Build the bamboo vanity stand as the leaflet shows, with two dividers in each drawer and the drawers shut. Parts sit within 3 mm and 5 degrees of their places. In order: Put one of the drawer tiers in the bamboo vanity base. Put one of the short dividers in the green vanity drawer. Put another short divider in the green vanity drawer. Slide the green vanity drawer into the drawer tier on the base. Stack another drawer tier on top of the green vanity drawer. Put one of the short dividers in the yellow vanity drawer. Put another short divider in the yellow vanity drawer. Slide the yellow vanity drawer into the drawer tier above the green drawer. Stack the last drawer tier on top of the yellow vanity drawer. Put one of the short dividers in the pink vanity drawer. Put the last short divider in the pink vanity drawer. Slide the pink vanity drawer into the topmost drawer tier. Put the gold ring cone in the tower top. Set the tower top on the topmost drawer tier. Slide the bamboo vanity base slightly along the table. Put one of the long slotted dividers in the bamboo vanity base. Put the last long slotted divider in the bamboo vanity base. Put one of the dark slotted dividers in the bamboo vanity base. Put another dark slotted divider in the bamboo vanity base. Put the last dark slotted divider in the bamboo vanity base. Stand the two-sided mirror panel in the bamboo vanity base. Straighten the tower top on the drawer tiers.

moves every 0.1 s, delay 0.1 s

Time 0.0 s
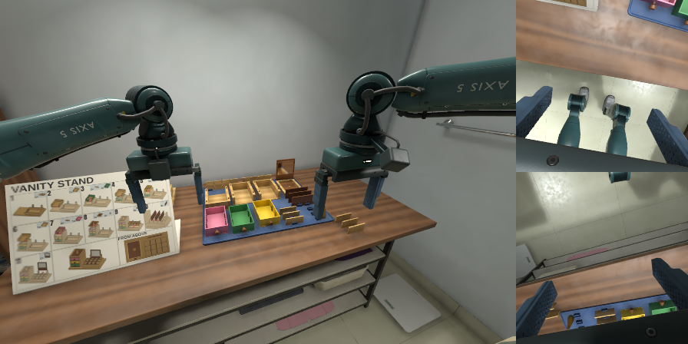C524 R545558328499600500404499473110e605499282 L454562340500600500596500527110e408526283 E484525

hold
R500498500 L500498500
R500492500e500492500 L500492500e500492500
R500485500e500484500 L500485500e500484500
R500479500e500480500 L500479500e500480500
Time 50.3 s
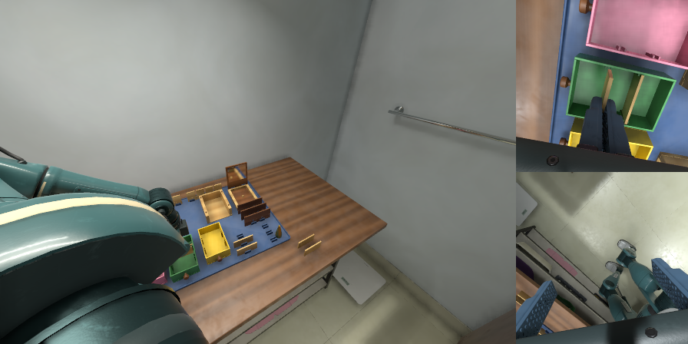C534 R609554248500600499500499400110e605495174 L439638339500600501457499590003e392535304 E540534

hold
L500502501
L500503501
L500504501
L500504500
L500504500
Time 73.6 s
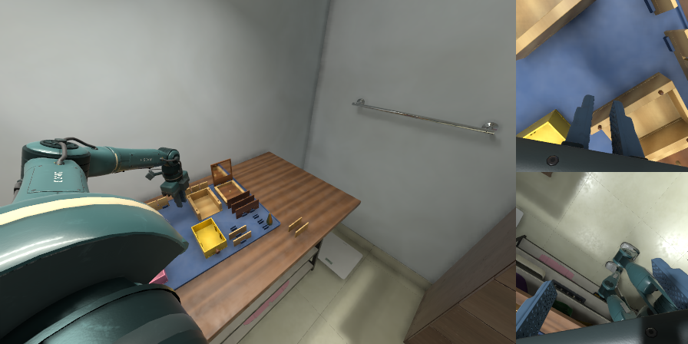C534 R609554248499600499500499400110e604495173 L424635392500600500521500598020e407548325 E540534

hold
hold
hold
hold
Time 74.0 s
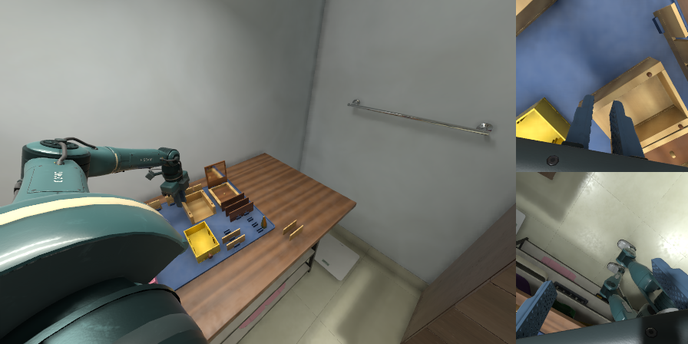C533 R609554248500600500500500400110e605495174 L424635392500600500521500598020e408548326 E540534

hold
hold
hold
L510499504500508500500
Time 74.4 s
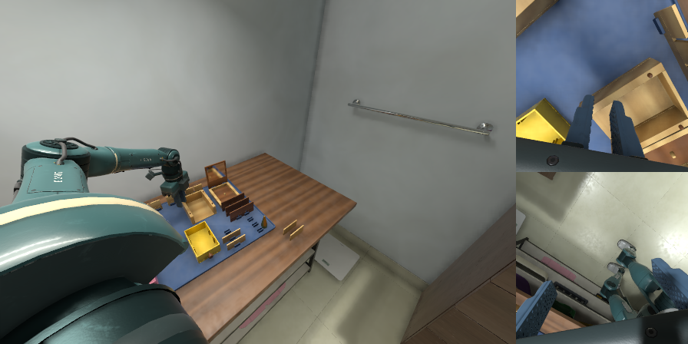C533 R609554248500600499500499400110e605495174 L424635392500600500521500598020e407548326 E540534

L521498508500516500500
L534498512500525500500
L542497516500533500500
L545496517500535500500
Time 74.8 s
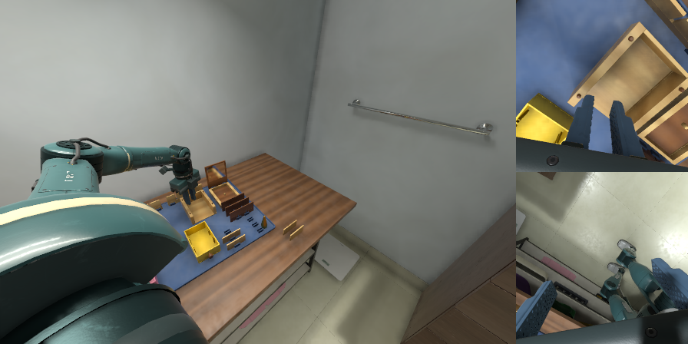C533 R609554248500600499500499400110e605495174 L438634397500600500555500583020e414551331 E540534

L541498516500532500500
L529507511500522499500
L516515506500512499500
L506515502500505500500
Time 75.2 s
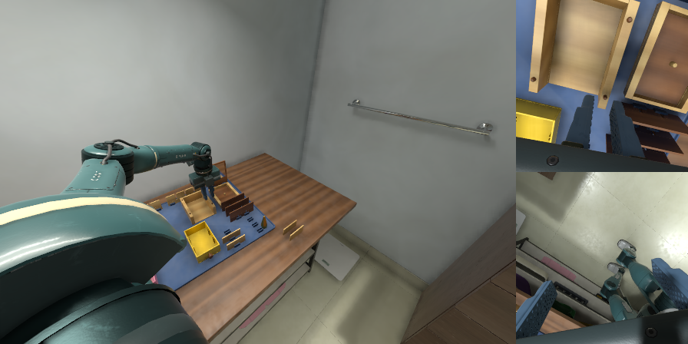C534 R609554248500600499500499400110e605495174 L451636402501600500581500559020e423555337 E540534

L501511500
L499506500
L500502500
hold
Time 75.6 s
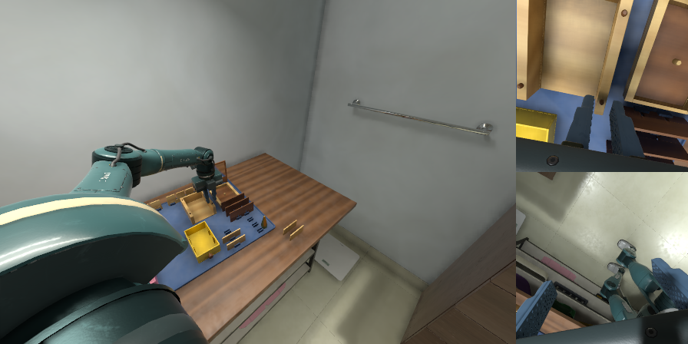C534 R609554248500600499500499400110e605495174 L452639402500600500581500558020e425556337 E540534

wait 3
L500507500
L500514500
L500516500
L500515500
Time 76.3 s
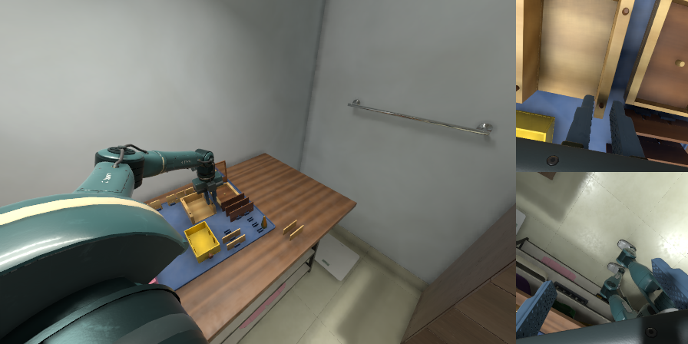C534 R609554248500600499500499400110e605495174 L452643402500600500581500558020e426558338 E540534

L500514500
L500512500
L500507500
hold
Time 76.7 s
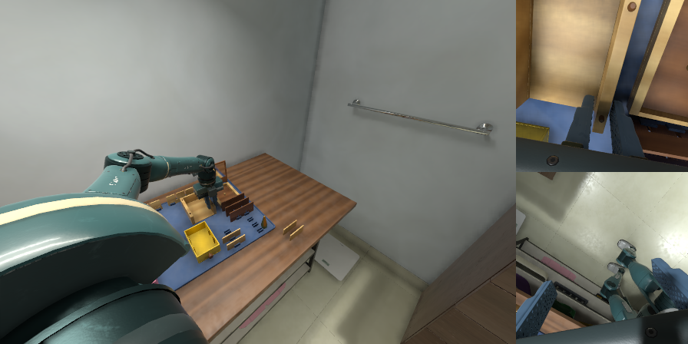C534 R609554248500600499500499400110e605495174 L452649402500600500581500558020e429561338 E540534

hold
hold
hold
Le501495501
Le503492503
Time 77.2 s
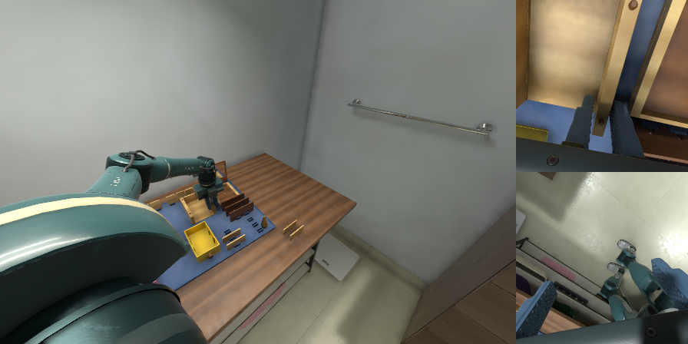C534 R609554248500600499500499400110e605495174 L452649402500600500581500558020e429560338 E540534

L500500500e504491504
Le504490503
Le504492503
L500501500e505492503
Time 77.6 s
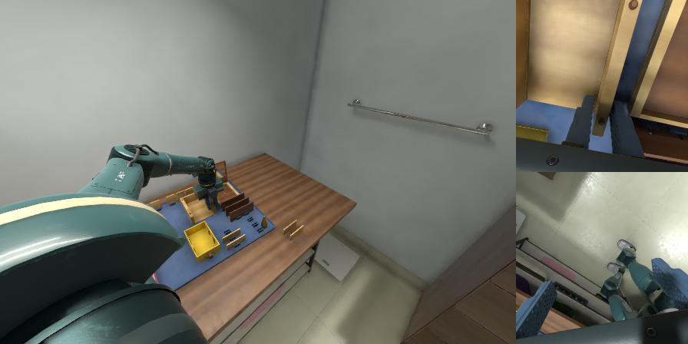C534 R609554248500600499500499400110e605495174 L452649402500600500581500558020e431556340 E540534

L500501500e506492504
Le507490504
hold
L500500499e506491503
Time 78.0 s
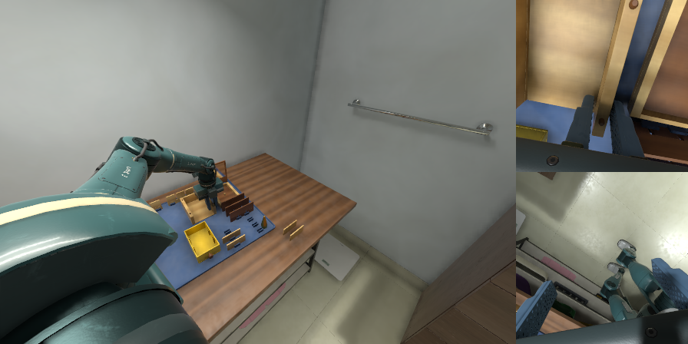C534 R609554248500600499500499400110e605495174 L452649402500600500581500558020e433553342 E540534

Le508490504
Le508493504
hold
hold
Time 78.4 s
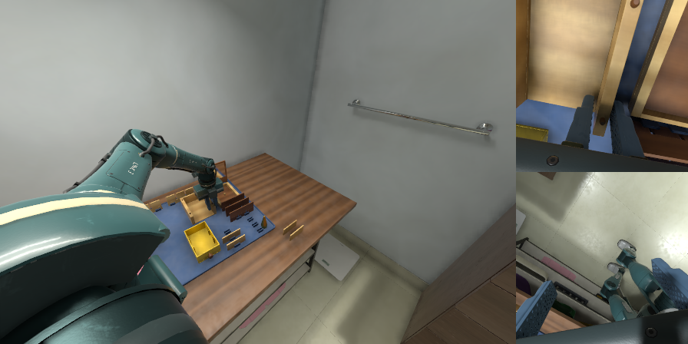C534 R609554248500600499500499400110e605495174 L452649402500600500581500558020e436550343 E540534

hold
L500500500
hold
L499500500500500500480
hold
L500500500
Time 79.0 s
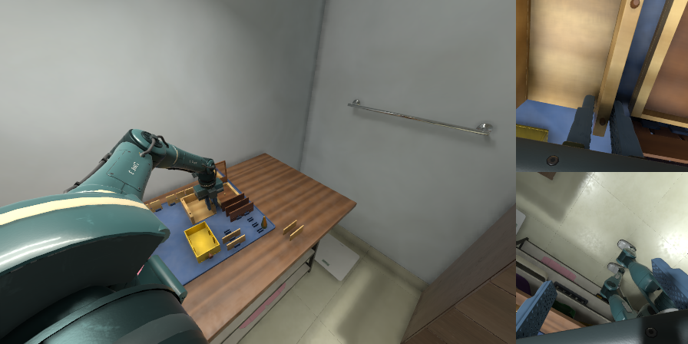C534 R609554248500600499500499400110e605495174 L452649402500600500581500558012e436550343 E540534

hold
L500497500
L500487500
L500473500e484488495
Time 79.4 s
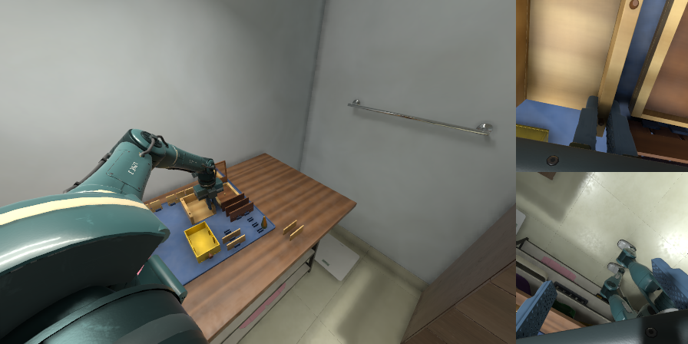C534 R609554248500600499500499400110e605495174 L452648402500600500581500558011e435548342 E540534

L500459500e475487490
L500452500e473487489
L500454500e478491490
L500462500e485494492
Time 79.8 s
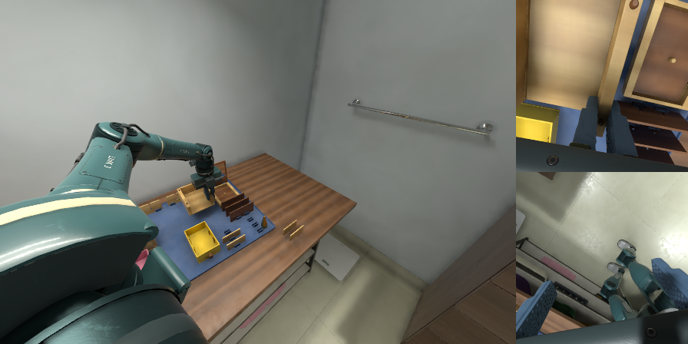C534 R609554248500600499500499400110e605495174 L452630402500600501581499558011e424543338 E540534

L499473501
L500482501
L500492500
hold
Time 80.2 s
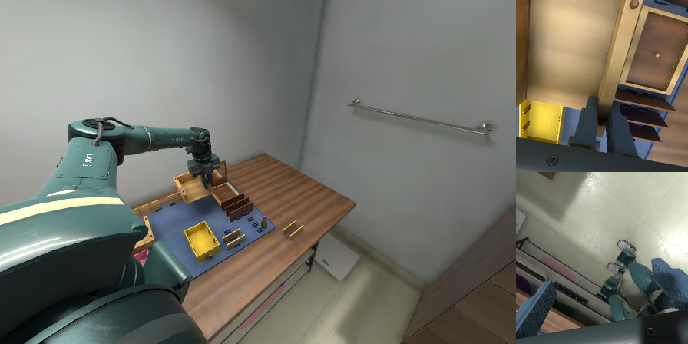C534 R609554248500600499500499400110e605495174 L451619402500600500581499558011e421541336 E540534

hold
L500500500
hold
B498500502
B488502512
B474504527
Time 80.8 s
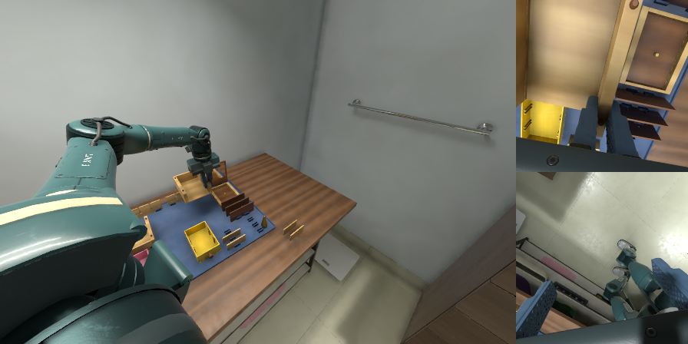C534 R609554248500600499500499400110e604495174 L451619402500600500581500558011e419541335 E540534

B460506541
B450506551
B446506555
L501499499 B448506553
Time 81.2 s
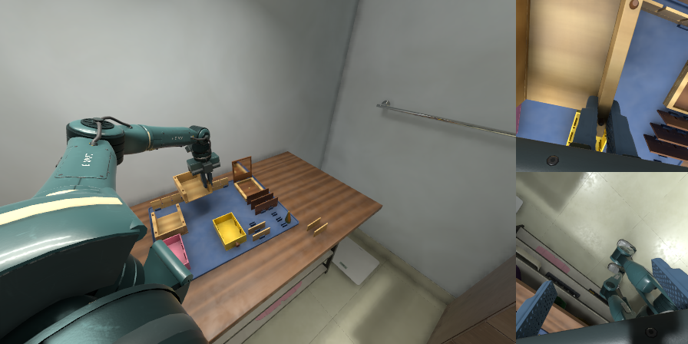C534 R609554248500600499500499400110e605495174 L451619402500600500581500558011e421541336 E540534

B456506545
B470504532
B486502516
L503500501500500501500 B494503508
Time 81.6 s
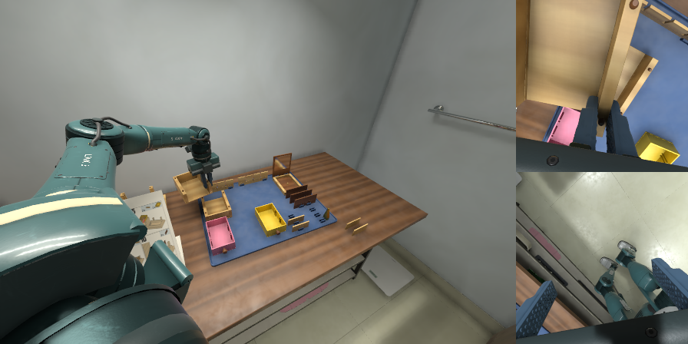C533 R609553248500600499500499400110e606495174 L452619402501600500581499558011e422542336 E540534

B491508513
B482516526
B472523537
B465528545
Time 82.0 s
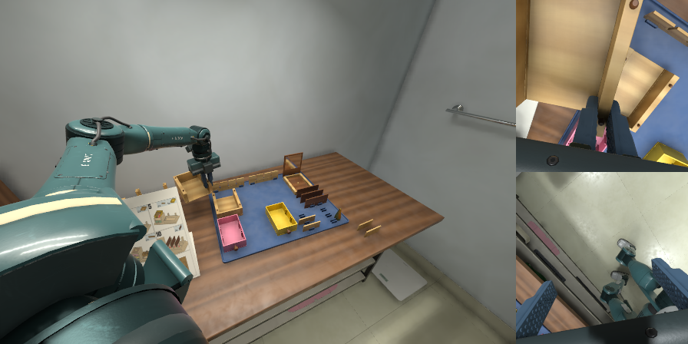C534 R609554248499600499500499400110e602495175 L451619402500600500581500558011e416541335 E540534

B462529548
B464528547
B468525542
B474521534
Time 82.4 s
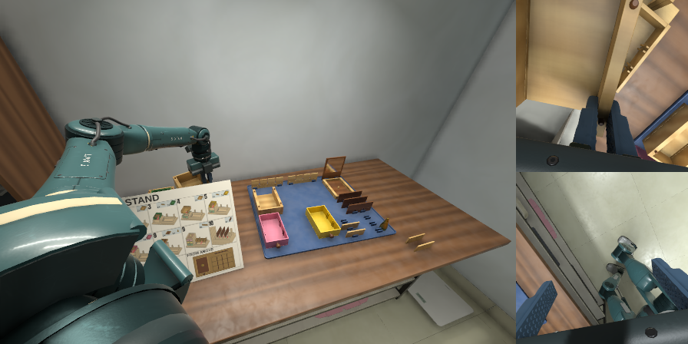C534 R609554248500600499500499400110e604495175 L451619402501600500581499558011e417541335 E540534

B482514523
B492506510
hold
hold
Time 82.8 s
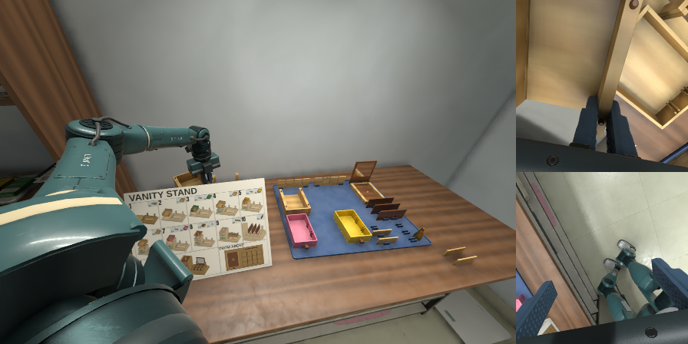C533 R609554248500600499500499400110e605495174 L452619402501600500581499558011e422541336 E540534

hold
hold
hold
hold
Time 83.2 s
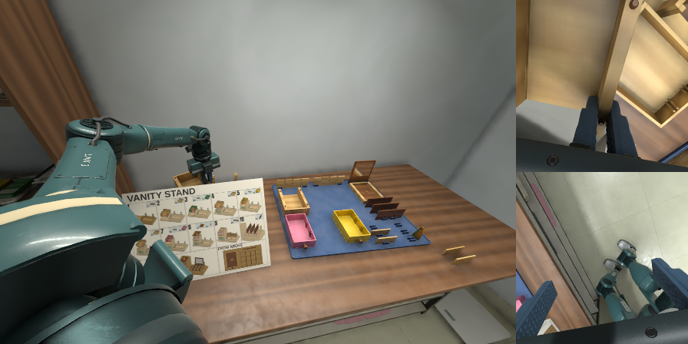C534 R609554248500600499500499400110e605495174 L451619402500600500581499558011e421541336 E540534

hold
hold
L495495502500504500500
L489490504500510500500
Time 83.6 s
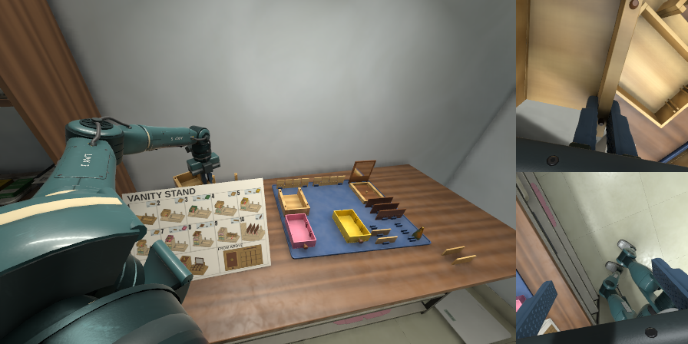C534 R609554248500600499500499400110e605495174 L451619402500600500582500558011e421541336 E540534

L479494508500519500500
L470502512500526500500
L471511512500525501500
L478518509500520501500
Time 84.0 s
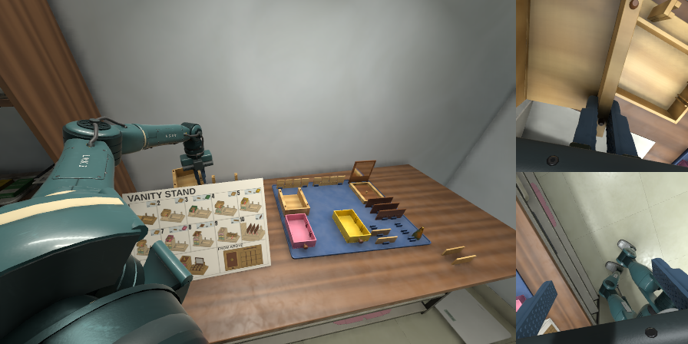C534 R609554248500600499500499400110e605495174 L441618406501600500595499530011e421543336 E540534

L489521505500511500500
L497521502500504500500
L500516500
L500510500
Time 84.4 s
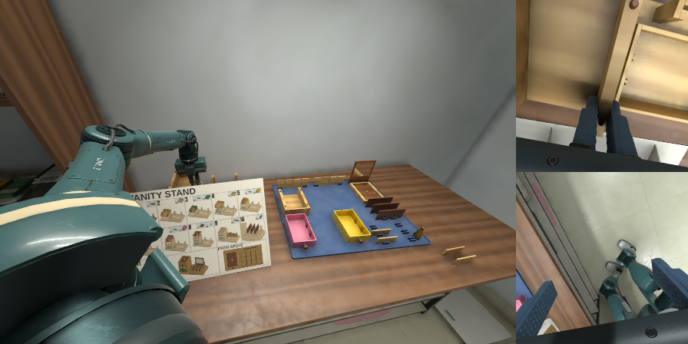C534 R609554248500600499500499400110e605495174 L437627408501600499599500516011e425546338 E540534

hold
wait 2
L500500500
hold
L501502500501500500500
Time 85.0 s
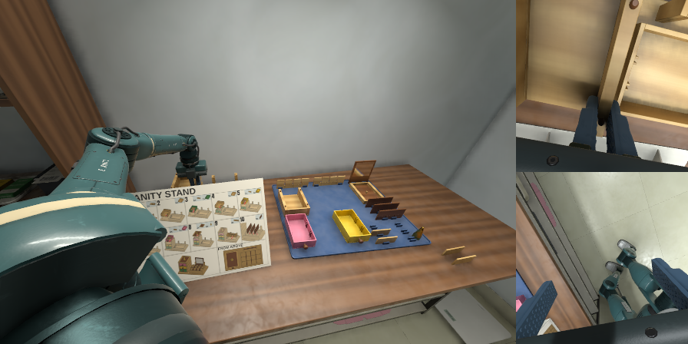C534 R609554248500600499500499400110e605495174 L437629408501600500599500516011e425547338 E540534

L501503499
L501503499501499501500
L501503499
L501504500
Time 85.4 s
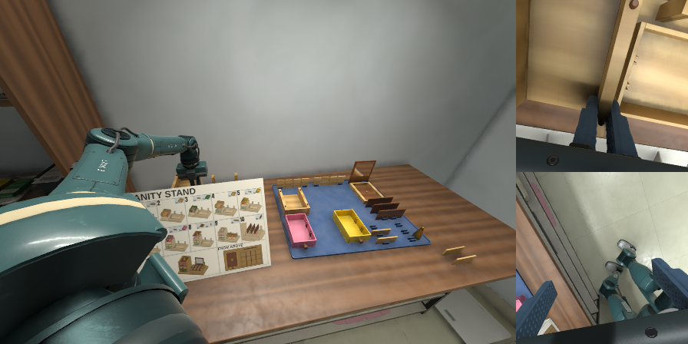C534 R609554248500600499500499400110e605495174 L437630407500600501599500517011e425547338 E540534

L500505500
L500505500
L500505500
L500505500
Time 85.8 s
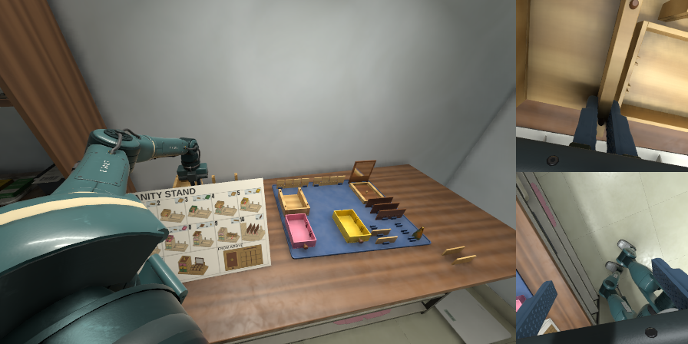C534 R609554248500600499500499400110e605495174 L437632407500600501599500517011e425548339 E540534

L500505500
hold
hold
hold
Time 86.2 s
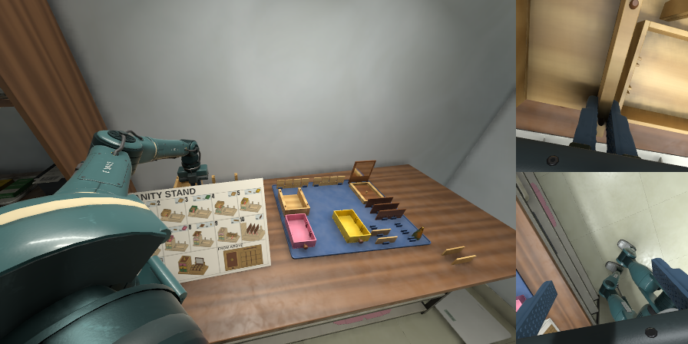C533 R609554248500600499500499400110e605495174 L437633408500600501599500517011e426549339 E540534

L500500500
hold
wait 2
L500501500500500500510
L500501500500500500509
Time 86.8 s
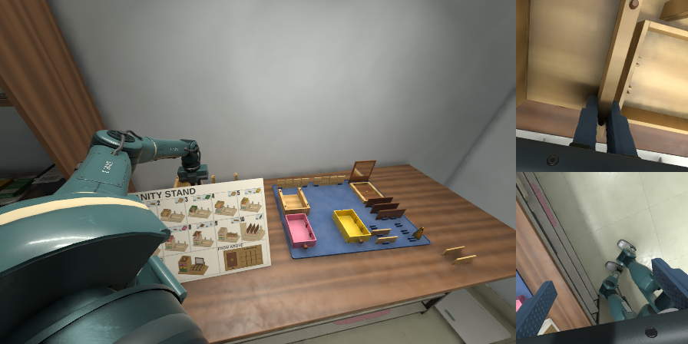C534 R609554248500600499500499400110e605495174 L437633407500600501599500517013e426548339 E540534

hold
hold
L500496500
L500488500
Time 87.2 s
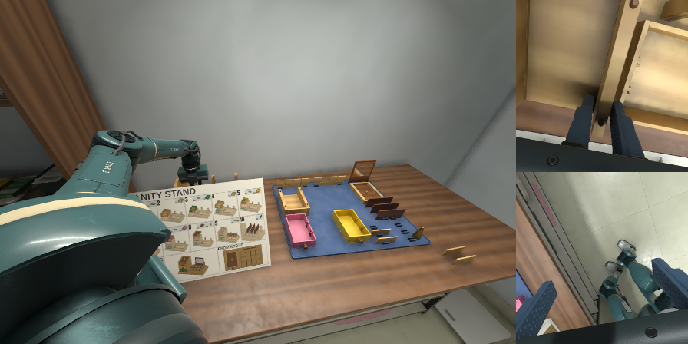C534 R609554248500600499500499400110e605495174 L437633407500600501599500517020e426548339 E540534

L500480500
L500475500
L500474500
L500479500
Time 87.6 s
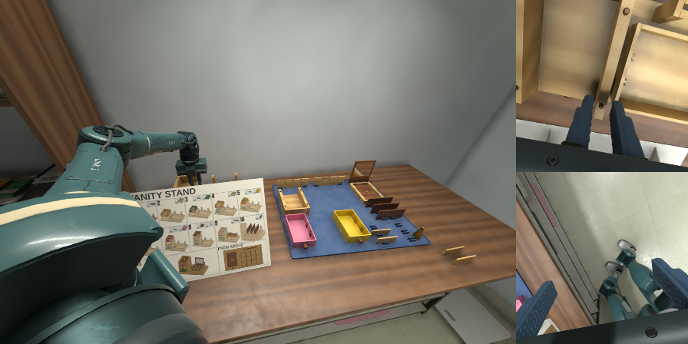C534 R609554248500600499500499400110e605495174 L437623407500600501599500517020e422545337 E540534

L499486500
L500494500
hold
hold
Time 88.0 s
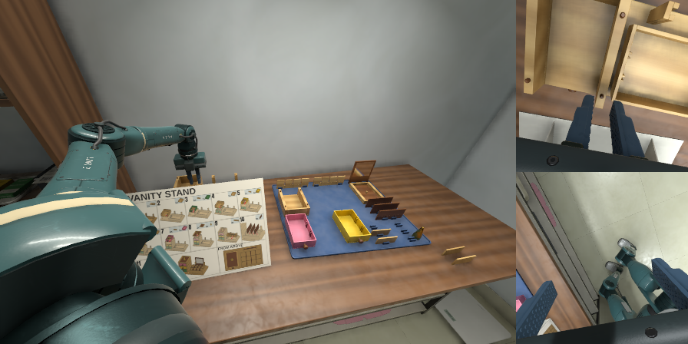C534 R609554248500600499500499400110e605495174 L437619407500600501599500517020e421544336 E540534

B501499497
B506493487
B513484473
B519476460
